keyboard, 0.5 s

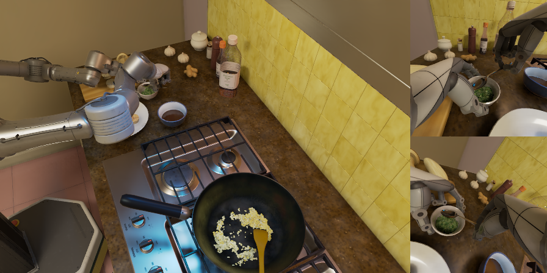R -181 826 985, 2 100 8, 50 -8 86, 0, tips 19 44 122, 19 60 124, 7 48 73, -11 45 65. L -245 873 1026, 51 76 -40, -72 12 -68, 76, tips 11 -5 134, 26 -100 135, 7 -94 135, -11 -47 60. Camera 1814, 1 76 65, 100 -1 0

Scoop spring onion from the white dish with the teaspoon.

R> r2 thumb 0 -3 1 index 0 2 2 middle 0 0 1 L> x15
